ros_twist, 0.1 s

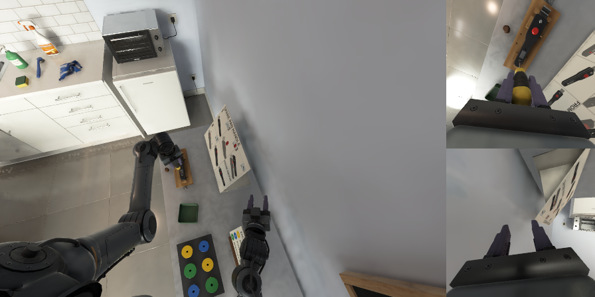R 437 -13 299, 87 19 -45, -34 89 -29, 46. L 436 424 191, 1 -2 -100, 88 -47 2, 30. Base. Camera 218 32 1013, 44 24 -87, 48 -88 0

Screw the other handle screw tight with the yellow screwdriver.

right_twist: {linear: {x: 0.000, y: 0.000, z: 0.000}, angular: {x: 0.00, y: 0.00, z: 0.00}}
right_gripper: {position: 0.046}
left_twist: {linear: {x: 0.000, y: 0.000, z: 0.000}, angular: {x: 0.00, y: 0.00, z: 0.00}}
left_gripper: {position: 0.000}
cmd_vel: {linear: {x: 0.000, y: 0.000}, angular: {z: 0.00}}
